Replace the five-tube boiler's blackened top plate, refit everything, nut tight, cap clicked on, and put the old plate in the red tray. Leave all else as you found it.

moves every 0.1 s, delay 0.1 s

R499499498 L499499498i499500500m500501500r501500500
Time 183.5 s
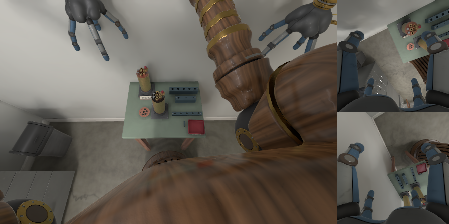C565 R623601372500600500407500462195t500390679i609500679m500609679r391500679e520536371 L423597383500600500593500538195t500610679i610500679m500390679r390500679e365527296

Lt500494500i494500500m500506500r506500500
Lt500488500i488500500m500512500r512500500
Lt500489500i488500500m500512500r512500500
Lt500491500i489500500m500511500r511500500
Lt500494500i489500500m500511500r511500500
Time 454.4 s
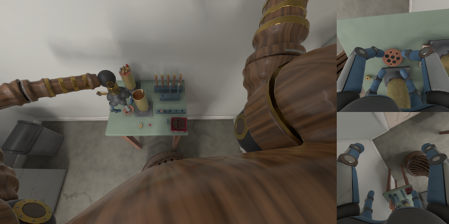C565 R667601321500600500407500462195t500390679i609500679m500609679r391500679e576528371 L425692350500600500434500575070t500545679i545500678m500455679r455500679e351581288

L503497501500502500500t500506500m500493500r494500500
L503499501i506500500
L502501500500501500500
L501501499
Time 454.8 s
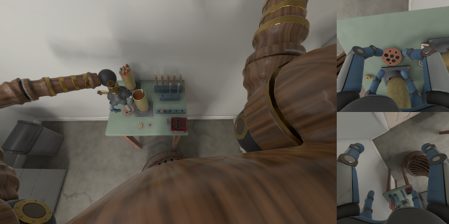C565 R667601321500600500407500462195t500390679i609500679m500609679r391500679e576528371 L427691350500600500435500576083t500551679i551500679m500449679r449500679e352581289

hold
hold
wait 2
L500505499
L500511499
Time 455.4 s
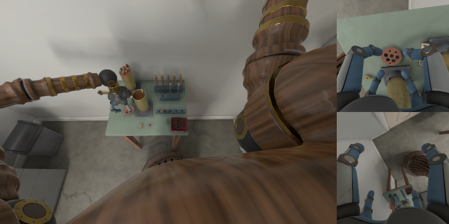C565 R667601321500600500407500462195t500390679i609500679m500609679r391500679e576528371 L427692351500600500435500576083t500551679i552500679m500448679r449500679e353582289

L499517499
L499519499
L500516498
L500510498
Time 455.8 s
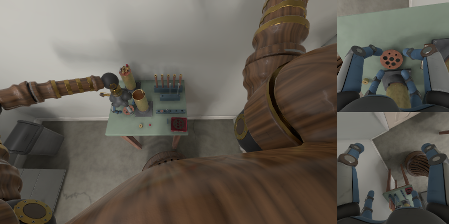C565 R666601321500600500407500462195t500390679i609500679m500609679r391500679e576528371 L427699351500600500435500576083t500551679i552500679m500448679r449500679e354586289

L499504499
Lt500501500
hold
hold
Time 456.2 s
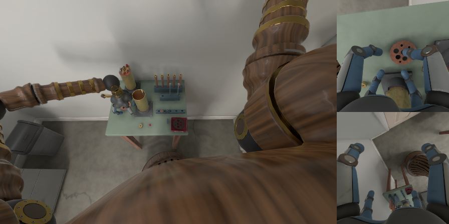C565 R666601322500600500407500462195t500390679i609500679m500609679r391500679e576528371 L427701351499600501435499576083t500551679i552500679m500448679r449500679e354587290

hold
L500497497t500499500i499500500m500502500r501500500
L500492498t500495500i496500500m500505500r504500500
L496483503t500495500
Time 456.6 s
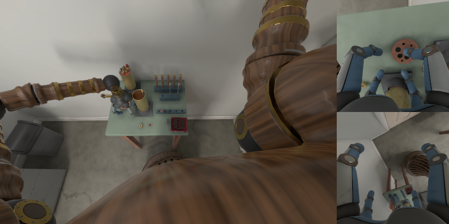C565 R666601321500600500407500462195t500390679i609500679m500609679r391500679e576528371 L427700350499600500435499576083t500552679i551500679m500449679r449500679e354586289

L492477508500501499500t500495500i496500500m500505500r504500500
L488480514500502499500t500496500i496500500r504500500
L486486517t500497499i495500499m500505498r505500499
L489493513500501500500t500499500i499500500m500501500r501500500
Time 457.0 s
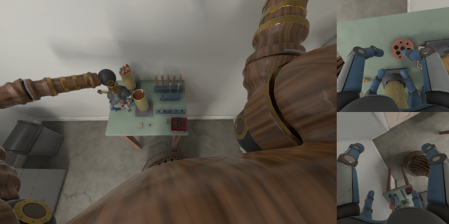C565 R666601321500600500407500462195t500390679i609500679m500609679r391500679e576528371 L422692357500600500437500577071t500545679i546500678m500455679r455500678e352581289

L494499507500501500500t500497499i497500499m500505499r503500499
L497501502t500493498i491500497m500510497r509500497
Lt500499500i498500500m500502500r502500500
Lt500502501i502500501m500496501r497500501
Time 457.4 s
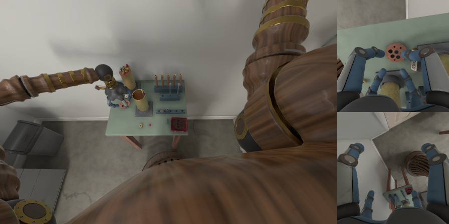C565 R667601321500600500407500462195t500390679i609500679m500609679r391500679e576528371 L421692359500600500437500578059t500541677i541500677m500462677r460500677e353580289

hold
hold
hold
Lt500501500
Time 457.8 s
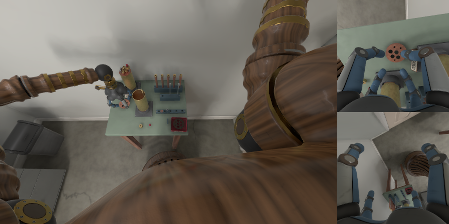C565 R667601321500600500407500462195t500390679i609500679m500609679r391500679e576528371 L421692359500600500437500578069t500545679i544500678m500456678r455500678e353580289

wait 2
L497498502500499500500
L495497506500498500500
L494499507
L495501505500499500500
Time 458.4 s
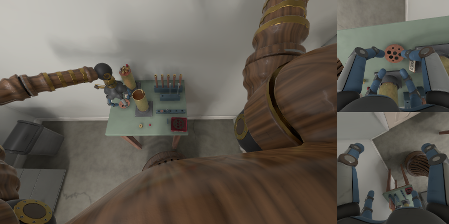C565 R667601321500600500407500462195t500390679i609500679m500609679r391500679e576528371 L419691361500600500436500577069t500545679i544500678m500456678r455500678e353580290

L497501502
hold
hold
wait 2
L499505498
